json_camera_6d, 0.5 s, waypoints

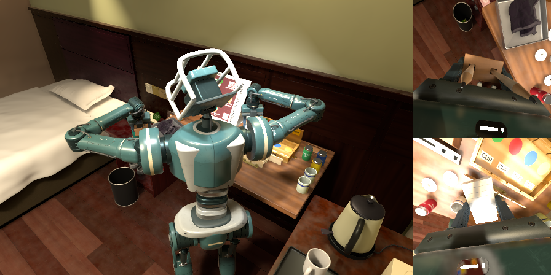R 240 -66 1442, 1 82 58, 100 -3 3, 55. L -352 -48 1424, -9 51 86, 98 -11 16, 72. Base. Camera 1239, 0 -82 -57
{"right": {"position": [0.240, -0.066, 1.442], "rotation": [-0.047, -0.578, 0.815, 0.999, -0.032, 0.035], "gripper": 0.055}, "left": {"position": [-0.352, -0.048, 1.424], "rotation": [-0.177, -0.853, 0.491, 0.980, -0.109, 0.165], "gripper": 0.072}, "base": [0.000, 0.000, 0.000]}

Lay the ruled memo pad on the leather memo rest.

{"right": {"position": [0.421, -0.085, 1.412], "rotation": [-0.394, -0.527, 0.753, 0.919, -0.229, 0.321], "gripper": 0.046}, "left": {"position": [-0.352, -0.049, 1.423], "rotation": [-0.175, -0.854, 0.489, 0.981, -0.107, 0.164], "gripper": 0.062}, "base": [0.000, 0.000, 0.000]}
